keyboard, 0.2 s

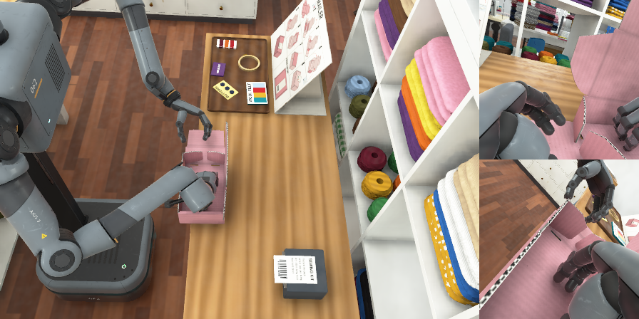R -49 1151 623, 15 99 2, -1 -2 100, 58, tips 17 10 124, 27 85 125, 6 84 124, -16 83 121. L -94 1116 820, 13 58 -80, -99 8 -11, 53, tips 17 -11 123, 27 -81 124, 6 -81 124, -16 -81 121. Base. Camera 1991, 4 83 55, 100 -5 0

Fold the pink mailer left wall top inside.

R> z4 index 0 -1 0 L> a41 w12 k8 q9 l6 thumb 0 -3 0 index 0 1 0
